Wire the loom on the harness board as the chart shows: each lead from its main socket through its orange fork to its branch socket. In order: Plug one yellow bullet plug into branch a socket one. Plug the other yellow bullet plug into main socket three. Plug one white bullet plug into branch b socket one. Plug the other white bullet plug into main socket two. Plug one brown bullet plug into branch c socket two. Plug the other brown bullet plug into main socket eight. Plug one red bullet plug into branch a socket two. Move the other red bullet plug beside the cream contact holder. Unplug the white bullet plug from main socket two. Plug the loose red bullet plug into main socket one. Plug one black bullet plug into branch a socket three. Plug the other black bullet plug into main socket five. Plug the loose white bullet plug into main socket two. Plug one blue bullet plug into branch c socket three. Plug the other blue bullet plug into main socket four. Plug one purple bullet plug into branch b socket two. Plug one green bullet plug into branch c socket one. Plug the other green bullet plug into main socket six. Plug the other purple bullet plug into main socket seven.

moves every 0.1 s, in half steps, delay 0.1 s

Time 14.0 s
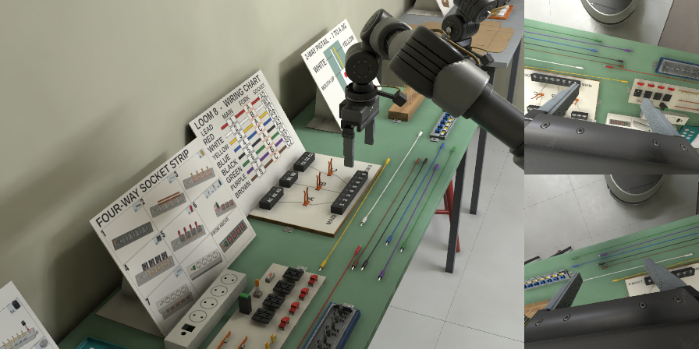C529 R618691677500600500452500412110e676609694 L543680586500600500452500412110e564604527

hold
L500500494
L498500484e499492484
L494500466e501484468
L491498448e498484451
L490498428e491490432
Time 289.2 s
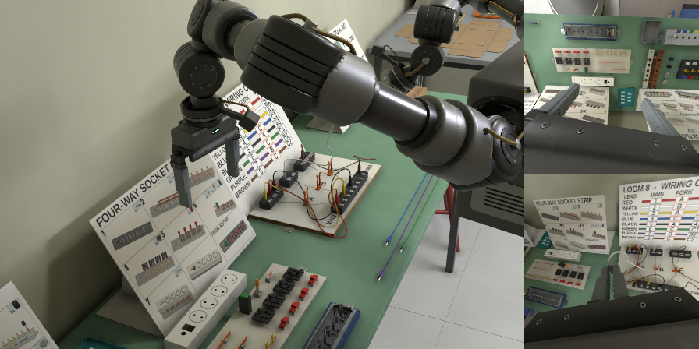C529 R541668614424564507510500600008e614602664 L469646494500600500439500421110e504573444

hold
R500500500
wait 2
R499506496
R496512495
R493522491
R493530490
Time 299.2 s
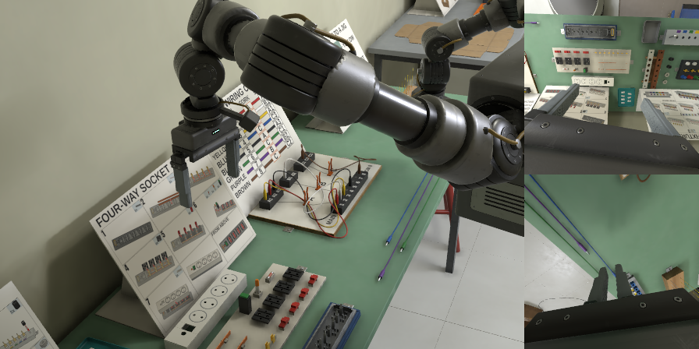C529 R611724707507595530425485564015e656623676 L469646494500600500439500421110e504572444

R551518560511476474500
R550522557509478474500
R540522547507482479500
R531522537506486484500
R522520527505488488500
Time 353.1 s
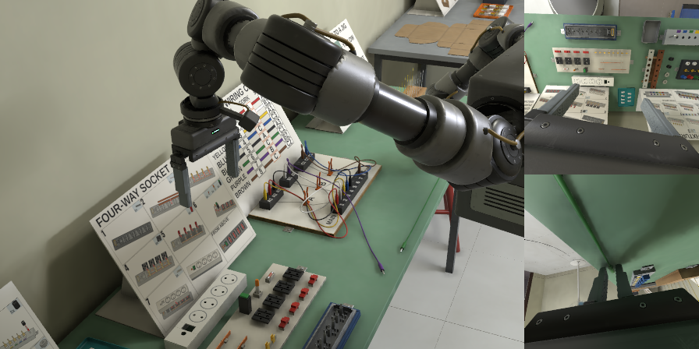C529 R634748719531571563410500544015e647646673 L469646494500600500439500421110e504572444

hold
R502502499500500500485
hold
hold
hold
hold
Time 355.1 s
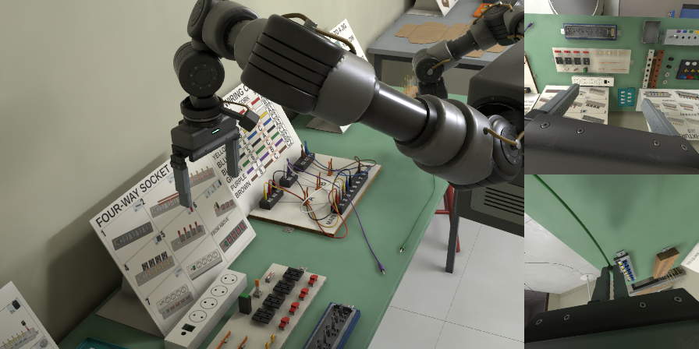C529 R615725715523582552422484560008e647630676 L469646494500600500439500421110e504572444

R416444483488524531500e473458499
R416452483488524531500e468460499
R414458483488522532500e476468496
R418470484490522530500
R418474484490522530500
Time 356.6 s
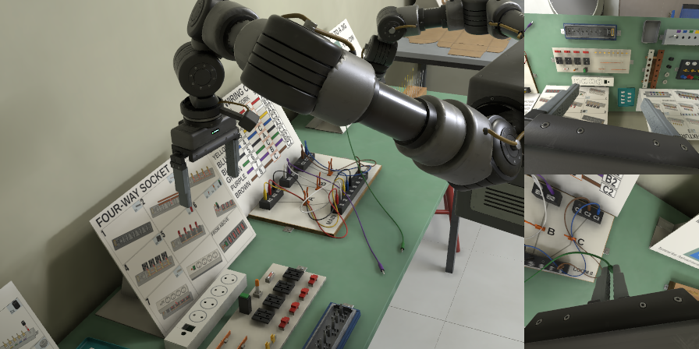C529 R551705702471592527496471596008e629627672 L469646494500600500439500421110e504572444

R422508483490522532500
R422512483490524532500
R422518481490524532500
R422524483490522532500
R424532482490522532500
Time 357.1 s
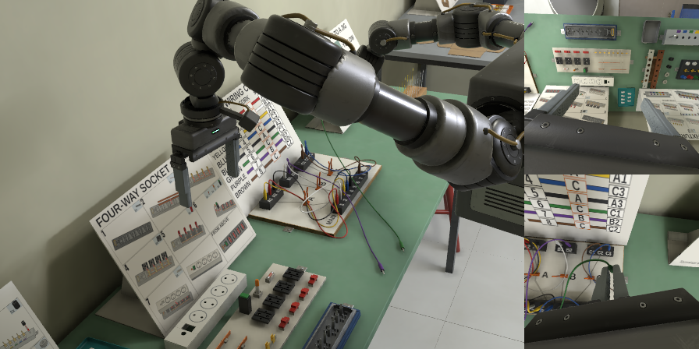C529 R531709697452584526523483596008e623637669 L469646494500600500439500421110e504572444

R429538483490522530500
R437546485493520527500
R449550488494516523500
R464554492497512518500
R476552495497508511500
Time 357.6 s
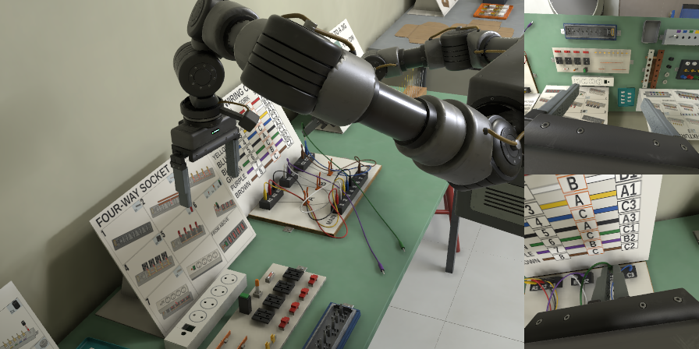C529 R514720694439573529541498591008e616651663 L469646494500600500439500421110e504572444

R489550497500504506500
R496544499
R499538498
R501532498
R502524499
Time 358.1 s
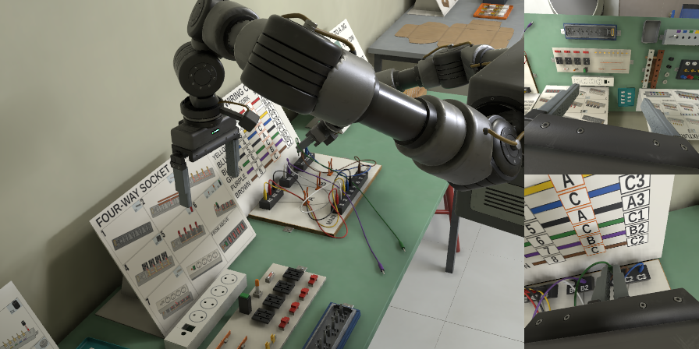C529 R512731693436571531544500590008e613658659 L469646494500600500439500421110e504572444

R500518500
R500516500
R502516501
R502512501
R500510500
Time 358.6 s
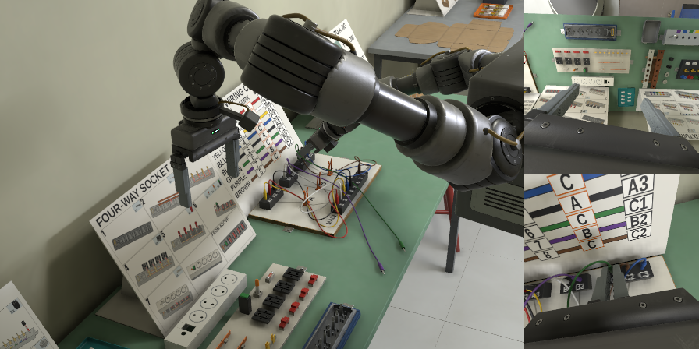C529 R512736693436571531544500590008e612660657 L469646494500600500439500421110e504572444

hold
R500508500
R500508500
hold
hold
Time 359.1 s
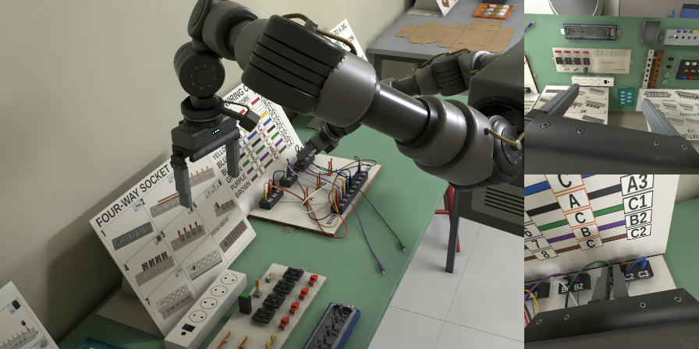C529 R512736693436570531544500590007e612661657 L469646494500600500439500421110e504572444

hold
hold
hold
R502514499
R502520499498500499500
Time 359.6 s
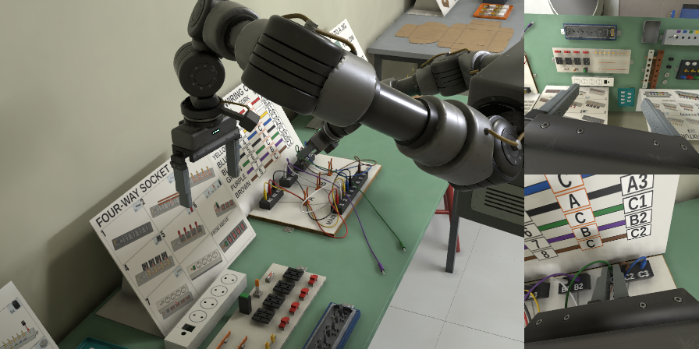C529 R512736693436570531544500590008e612661657 L469646494500600500439500421110e504572444

R502524499497500497500
R502526499
R502528499
R502530499
hold
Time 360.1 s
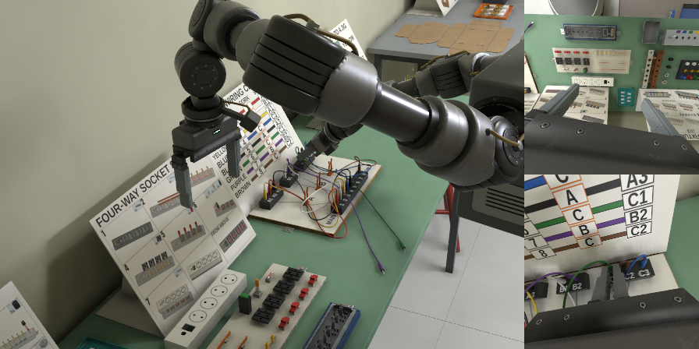C529 R512738693436570531544500590008e611662656 L469646493500600500439500421110e504572444

R504522499
hold
hold
hold
hold
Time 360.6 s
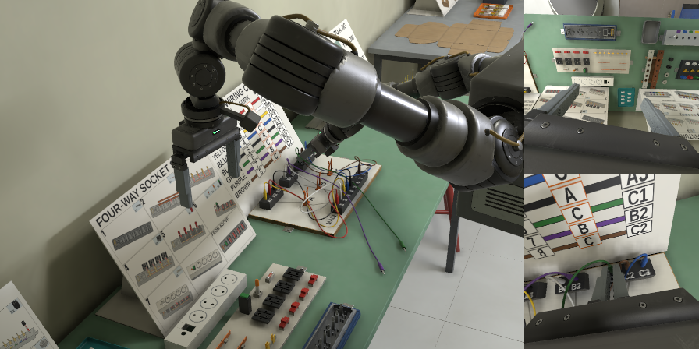C529 R512738693435570531544500590008e611663656 L469646493500600500439500421110e504572444

hold
hold
hold
hold
hold
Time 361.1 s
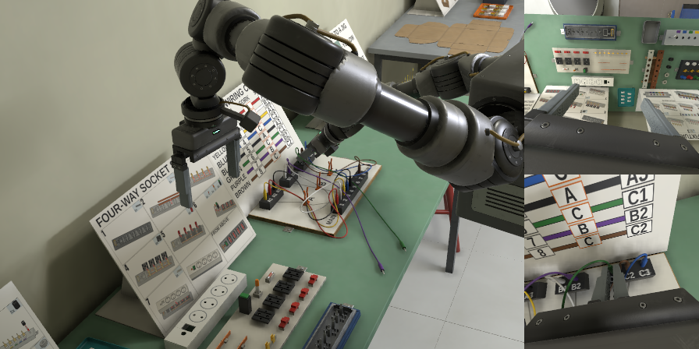C529 R512738693435570531544500590008e611663656 L469646493500600500439500421110e504572444

hold
hold
hold
R502512499
R502502499499498496510
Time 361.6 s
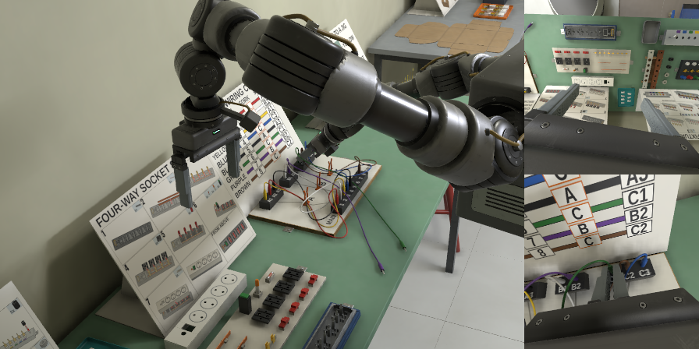C529 R512738693435570531544500590008e611662656 L469646493500600500439500421110e504572444

R499500498499498498508
hold
hold
R502498499
R504496499
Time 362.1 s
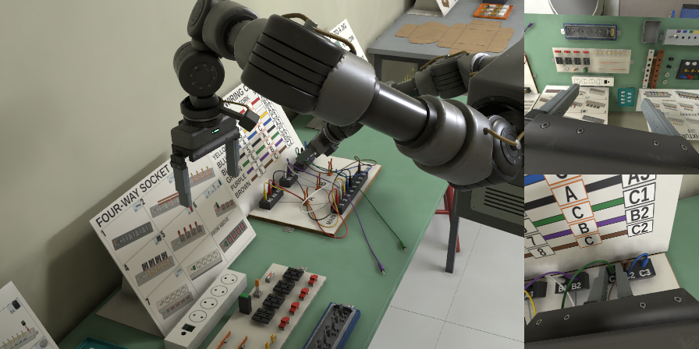C529 R512738693436570531543500590015e611662656 L469646494500600500439500421110e504572444

R508490498
R513478494
R517466493
R522454490498502499500
R527448484497504497500
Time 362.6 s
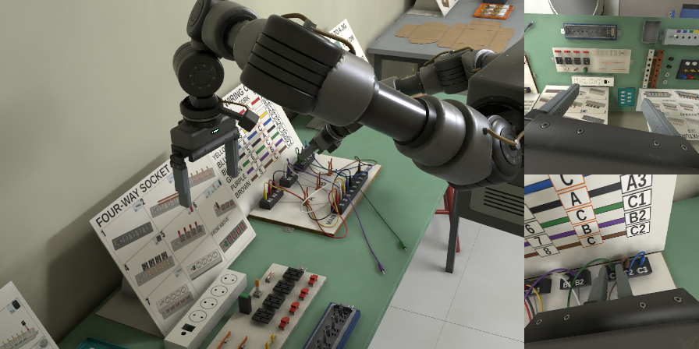C529 R515733692436571531543500590016e617658661 L469646494500600500439500421110e504572444

R532444474493506496500
R536446465490508495500
R538452460485512492500
R540462451482514488500
R540476443477518486500
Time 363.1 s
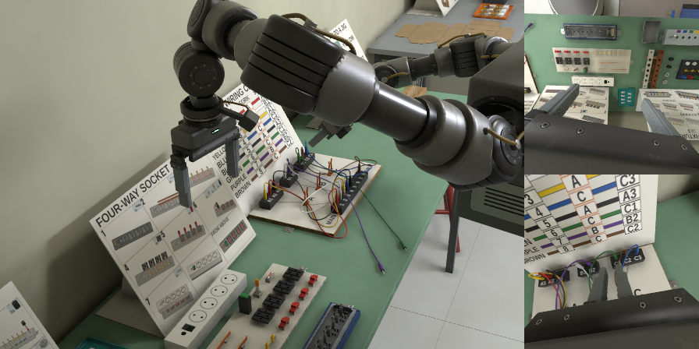C529 R524720684442576529550505586016e626651667 L469646494500600500439500421110e504572444

R543486438475522484500
R546494435472524483500
R545494433472524483500
R545496431472524483500
R545496431472524481500
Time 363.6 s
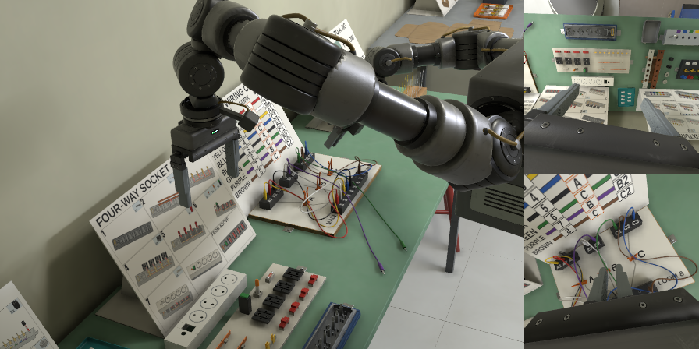C529 R535717668457588521567515572016e624648667 L469646494500600500439500421110e504572444

R545496431470522482500e481476499
R546494429470524482500e482460503
R548494428472524481500e485454504
R546494429472524481500e487456504
R547494430470524482500e493462504
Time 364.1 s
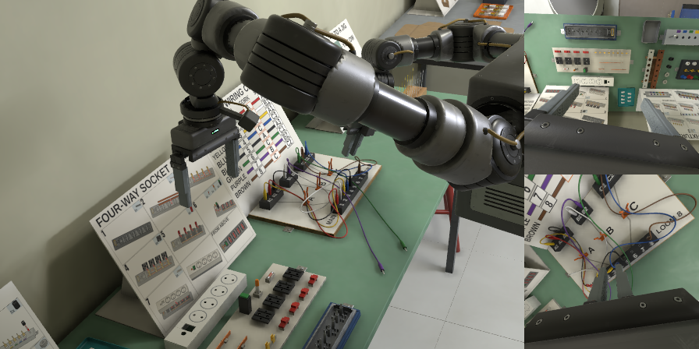C529 R547715650474596505583520553016e620640668 L469646494500600500439500421110e504572444

R546494429470524482500e495462504
R546494429472524483500e497466503
R546496429472524483500e501470504
R546500427470524482500e501488502
R546504427470524482500
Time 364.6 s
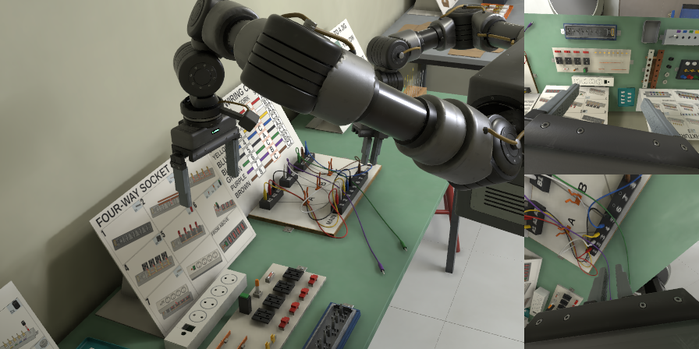C529 R558714632486598486594517529016e620633669 L469646494500600500439500421110e504572444

R544508429470522484500
R543512432470522484500
R541516432472522483500
R536520438475520484500
R531522447480518487500
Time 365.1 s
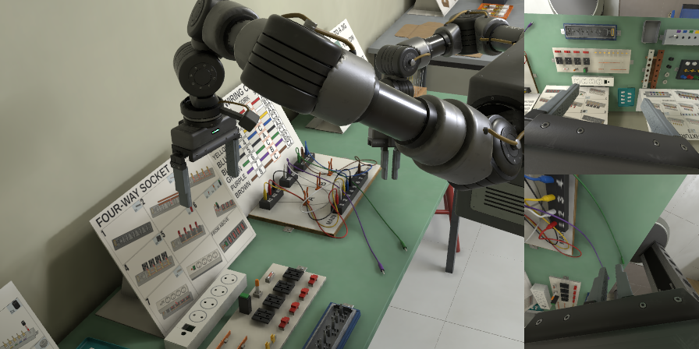C529 R569716615495593464600507506016e624641669 L469646494500600500439500421110e504572444

R526524459483514490500
R520522469488510493500
R513518480491506496500
R507514488495504497500
R503510495
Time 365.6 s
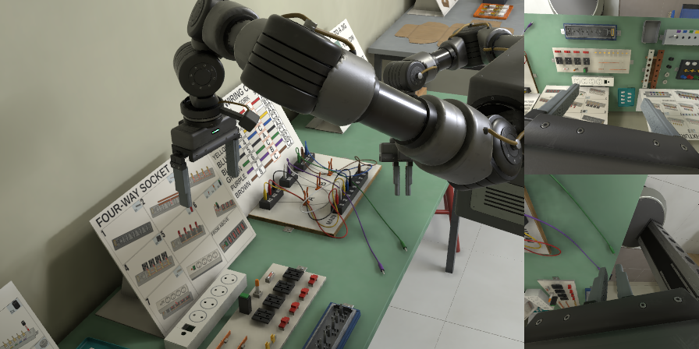C529 R574722606498588453600500496016e627647669 L469646494500600500439500421110e504572444

R499506498
hold
hold
hold
hold
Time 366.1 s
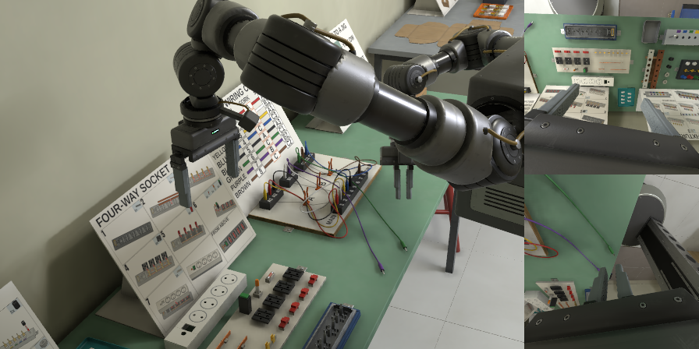C529 R574723606498588453600500495016e627648668 L469646494500600500439500421110e504572444

R501508496498498501500
R499516490494494500500
R498532480489490499500
R496544472485486500500
R496558466481482499500e475538478
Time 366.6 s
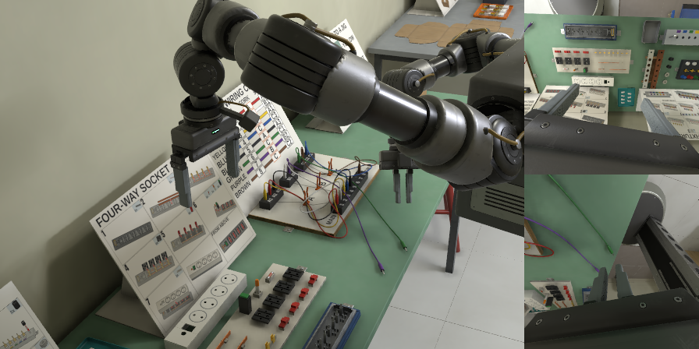C529 R574728603501586448600499500016e625653666 L469646494500600500439500421110e504572444

R496562464481480499500
R496562466484484501500
R497556470487488499500
R500546479492492500500
R502538485
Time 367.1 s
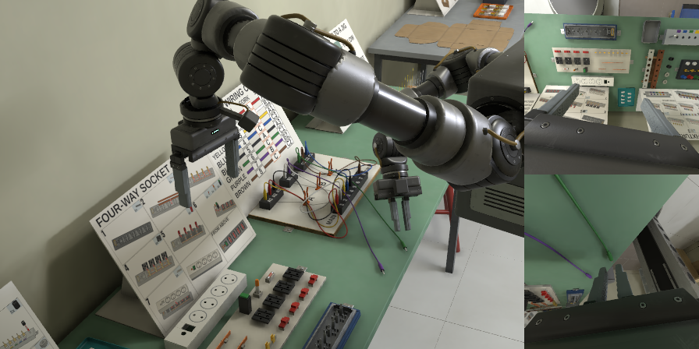C529 R573743594509577437599500515016e617663659 L469646494500600500439500421110e504572444

R502528493
R501520496
R500512500
R500508500
hold
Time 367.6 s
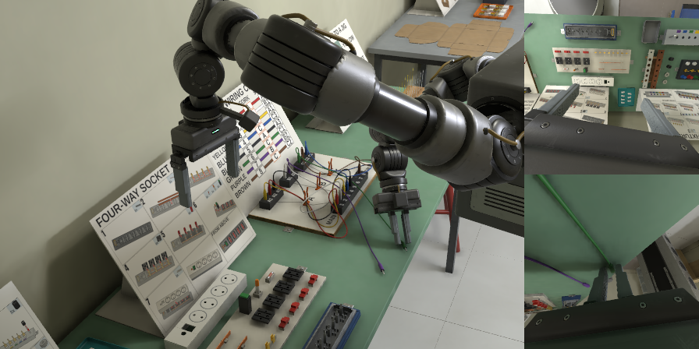C529 R573748593510577437599500515016e617666657 L469646494500600500439500421110e504572444

hold
R500502500500500500485
hold
hold
hold
hold
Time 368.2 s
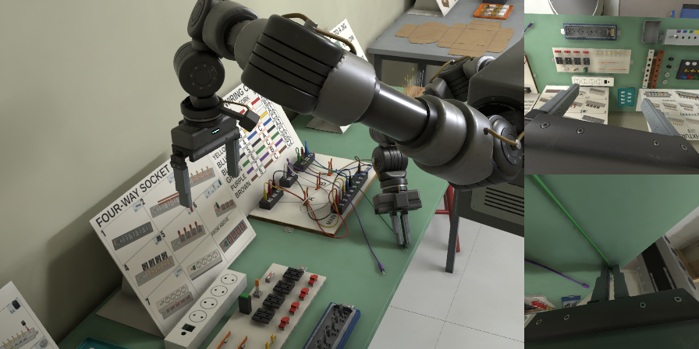C529 R574749593510577436599500516008e617666657 L469646494500600500439500421110e504572444

hold
R496496499
R496490499
R499482504501500502500
R503476510503498503500
R505470517505496505500
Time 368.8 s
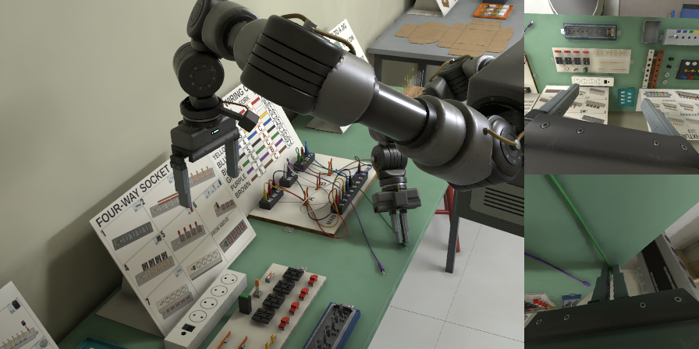C529 R573746593509577437599501516008e618664659 L469646494500600500439500421110e504572444

R505466526508492506500
R505462538511490509500
R507458546514488513500
R510454555517486516500
R511452566520484519500
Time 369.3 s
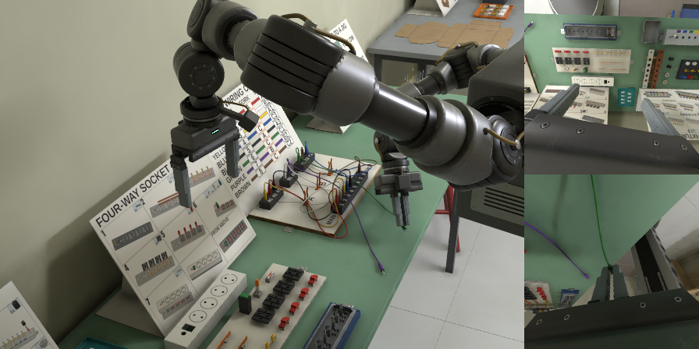C529 R575737602507583445597507524008e622654665 L469646494500600500439500421110e504572444

R510448572521482521500
R511444576523482523500e542432532
R512438578523482523500e546432529
R513432575523482521500
R513426573523482521500
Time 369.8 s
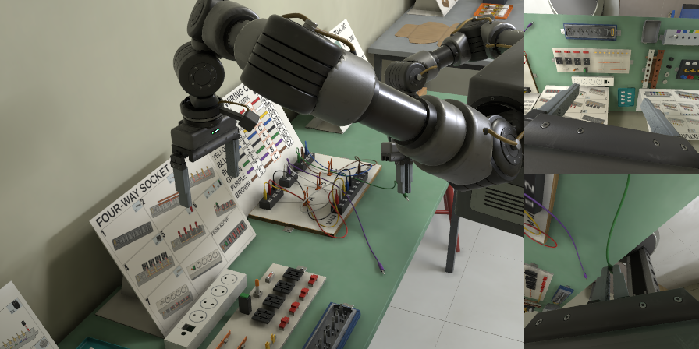C529 R577722621497593463589520541008e633638672 L469646494500600500439500421110e504572444

R513420573523482521500
R513416573523480521500
R512416571523482521500
R512418571523482523500
R515424573523482523500
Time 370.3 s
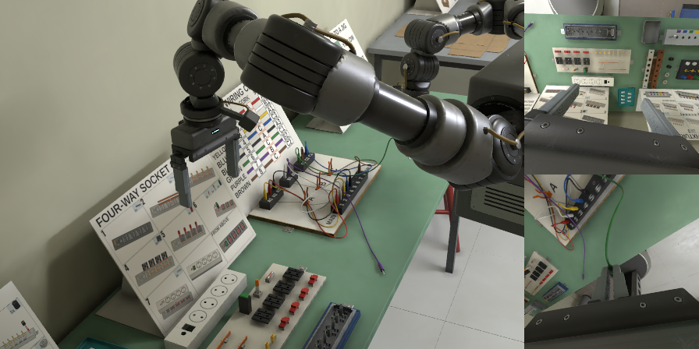C529 R580701640483597481576525559008e650623676 L469646494500600500439500421110e504572444

R515432573523482523500
R516436577523482523500
R516442577523480523500
R516448577525480522500
R516456579525482522500e578494488
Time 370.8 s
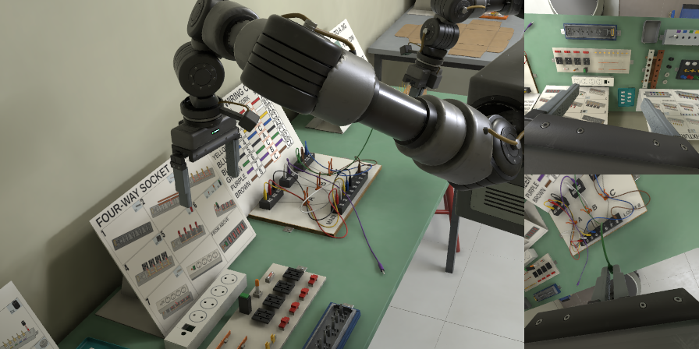C529 R584684659465594496559525576008e669618675 L469646494500600500439500421110e504572444

R517464580523482523500e577502484
R518470584524482524500e577508480
R519476588524482524500
R521482594524482524500
R520488598526482524500
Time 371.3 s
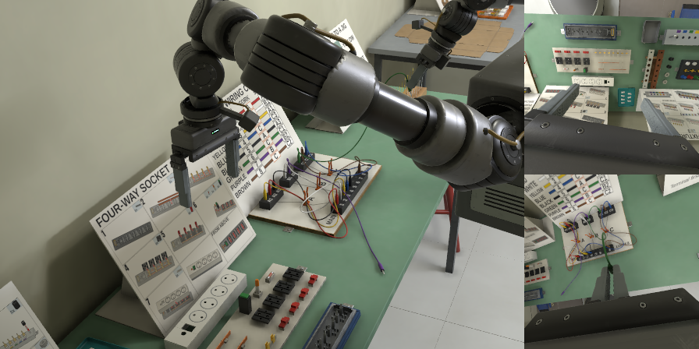C529 R589676681447584508541518589008e688620670 L469646494500600500439500421110e504572444

R520494598523482523500
R521500596523482521500
R519504588520486519500
R516506577517488516500
R514506563514490513500
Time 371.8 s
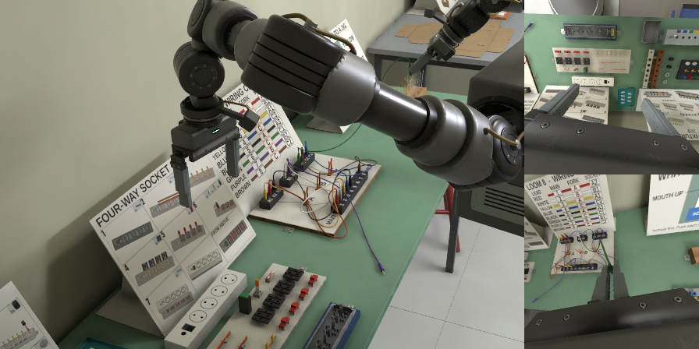C529 R594675705431571513525506597008e697624666 L469646494500600500439500421110e504572444

R512504549512492511500
R508502535507494509500
R505500524504496505500
R501500512503498503500
hold
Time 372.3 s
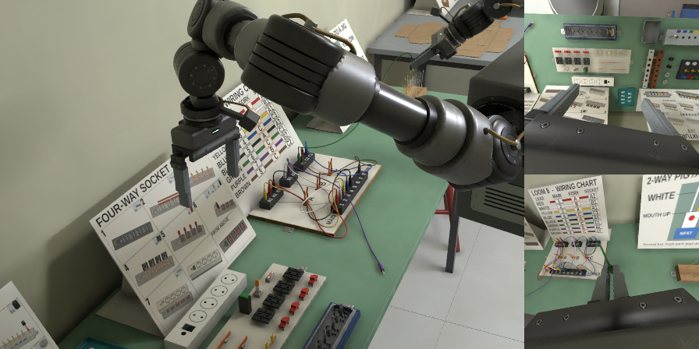C529 R596676716425564514519501598008e697625666 L469646494500600500439500421110e504572444

hold
hold
hold
hold
R500506500
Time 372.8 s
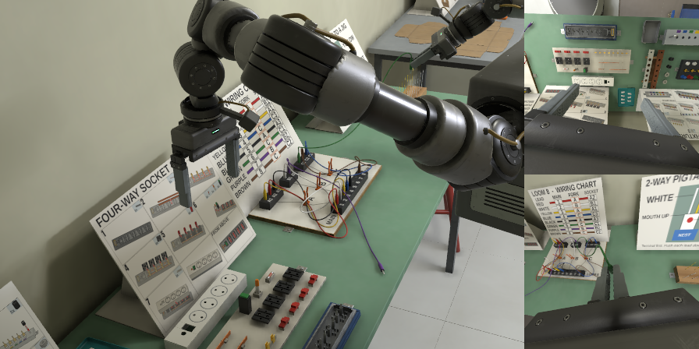C529 R596676716425564514518500598008e697625666 L469646494500600500439500421110e504572444

R501514502
R502524506
R502534508
R503544512
R505550511
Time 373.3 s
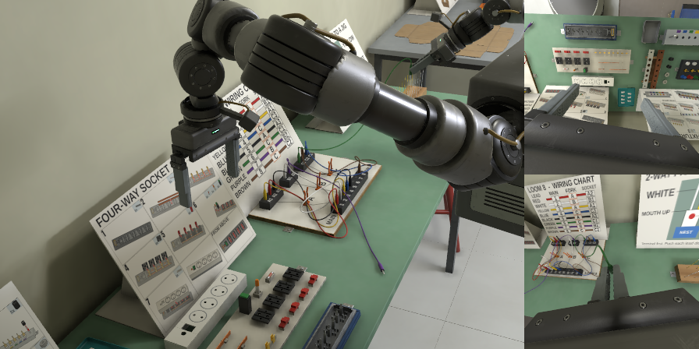C529 R597683717425564514518500598008e696626667 L469646494500600500439500421110e504572444

R506552513
R506552513
R503550512
R503546512
R503542510
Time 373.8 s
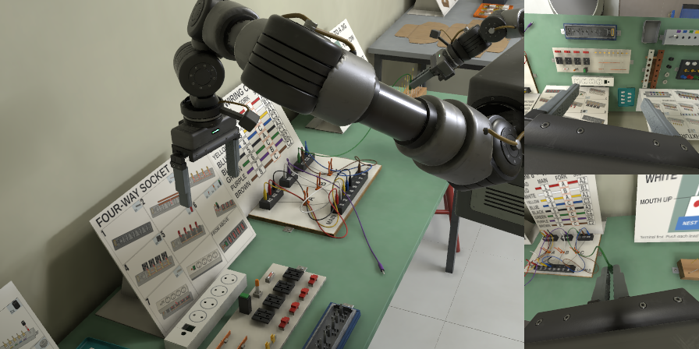C529 R598696721425564514518500598008e693630668 L469646494500600500439500421110e504572444

R505534509e486504508
R502524506
R501514504
hold
hold
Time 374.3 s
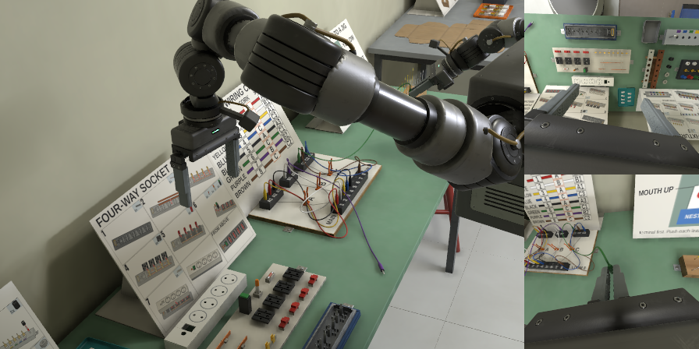C529 R598702722425564514518500598008e691631669 L469646494500600500439500421110e504572444

hold
R500500500
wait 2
R492502500500502500500
R479508500500504500500
R462514498500508500500
R447520496500512500500
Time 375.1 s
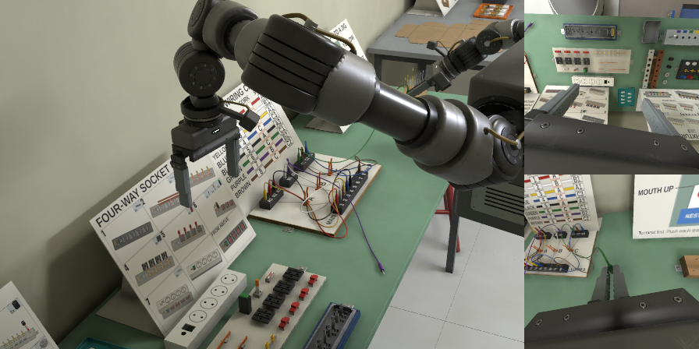C529 R594704722425564516521500598008e688632670 L469646494500600500439500421110e504572444

R434524486500514500500
R426526473500516500500
R423526458500516500500
R425524442500516500500
R431522426500514500500
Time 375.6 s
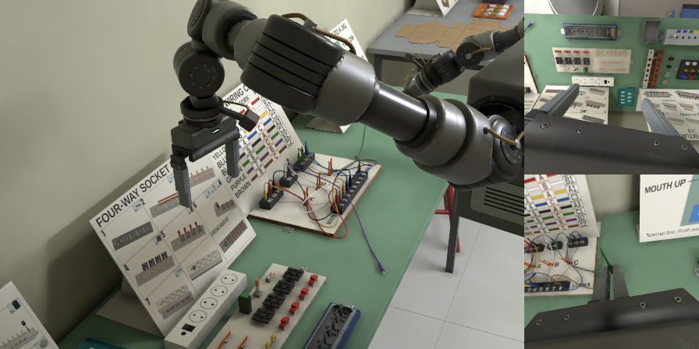C529 R576710714428564526534500594008e677637673 L469646494500600500439500421110e504572444

R438518416500512500500
R444516408500510500500
R448514405500508500500e457518504
R449512402500506500500e456514504
R451510402500504500500e449518502
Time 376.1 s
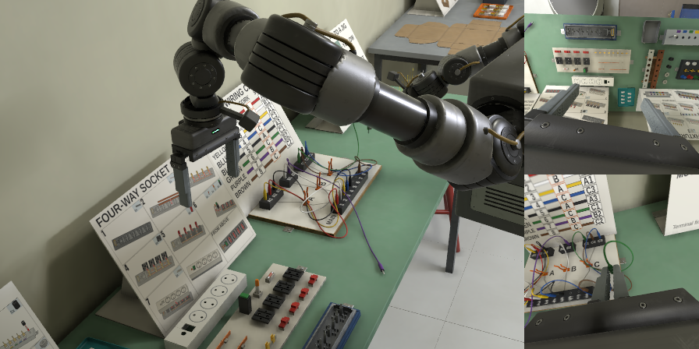C529 R561714691431564532542500591008e667642674 L469646494500600500439500421110e504572444

R455514401e450526500
R460520405e447530496
R466528412
R473534427
R480542445
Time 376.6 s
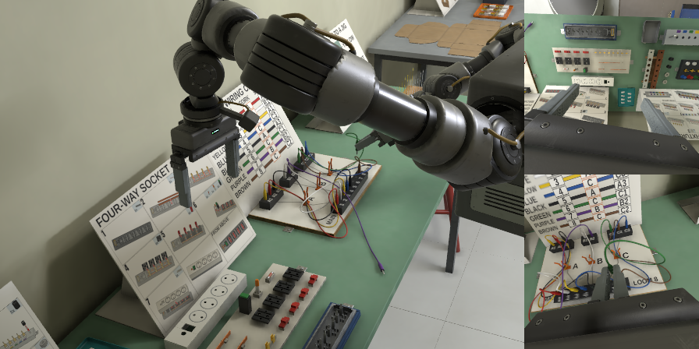C529 R552720667431565533543500590008e655650673 L469646494500600500439500421110e504572444

R486546460
R493544477
R497540488
R499532496
R500526500
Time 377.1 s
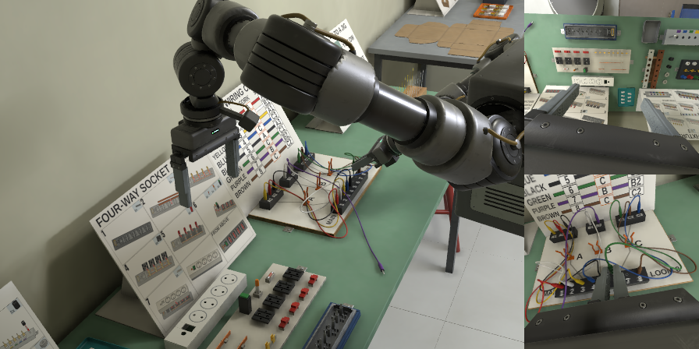C529 R549731662431565533543500590008e650658670 L469646494500600500439500421110e504572444

R502520499
R501516502500502500500
R500514500
R500514500
R502512499
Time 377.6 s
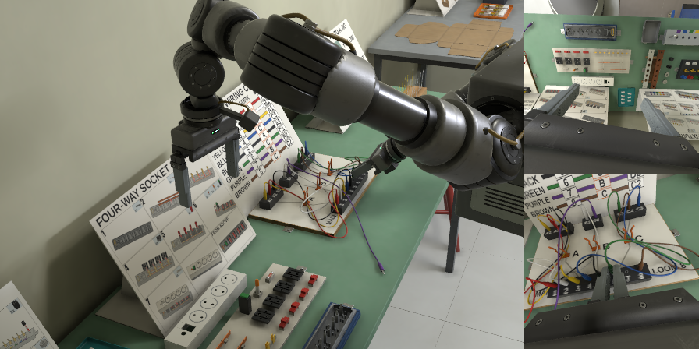C529 R549735662431564533544500590008e649660669 L469646494500600500439500421110e504572444

R500510500
hold
R501506498
hold
hold
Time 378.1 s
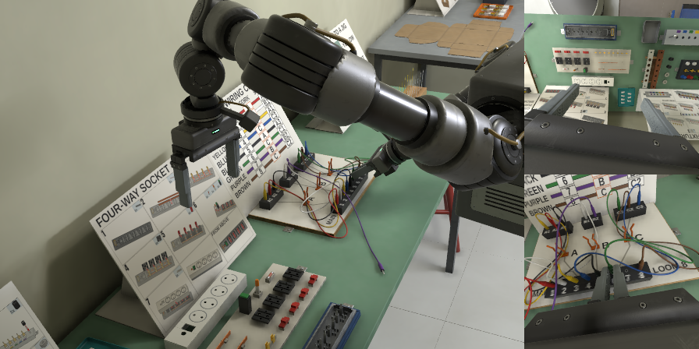C529 R549736662431564534544500590008e649661668 L469646494500600500439500421110e504572444

R502512499
R502520499e491502498
R502522499
R502522499499498496500
R502526499
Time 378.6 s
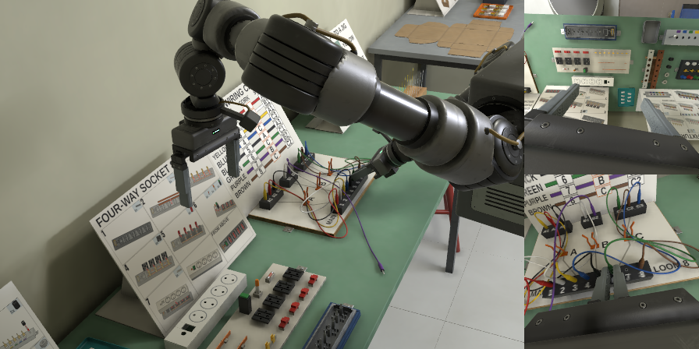C529 R549738662430563534544500590008e648662668 L469646494500600500439500421110e504572444

R502526499496500495500
R504520499496500495500
hold
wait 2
R502510499499498496500
R502502499499500496510
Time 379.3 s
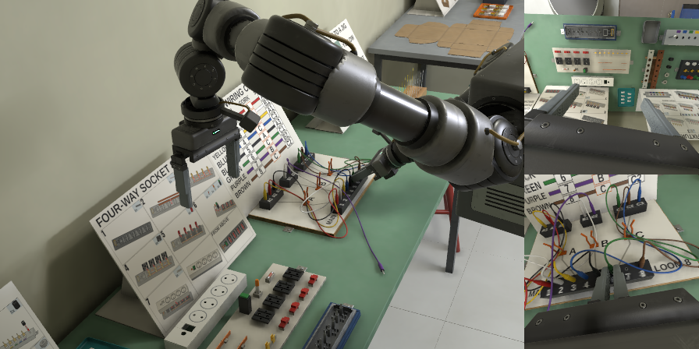C529 R549739662430563534544501590008e648662668 L469646494500600500439500421110e504572444

R499500498499500496507
R500498500499500498500
hold
hold
R503496497
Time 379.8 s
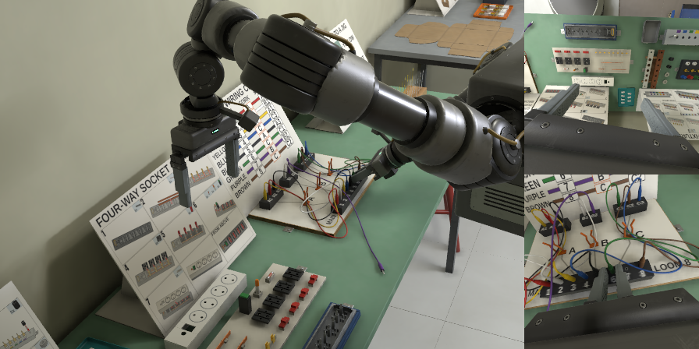C529 R549739662431564533544500590015e648662668 L469646494500600500439500421110e504572444

R507492496
R513480494
R517468493
R521456488
R524452481498502499500
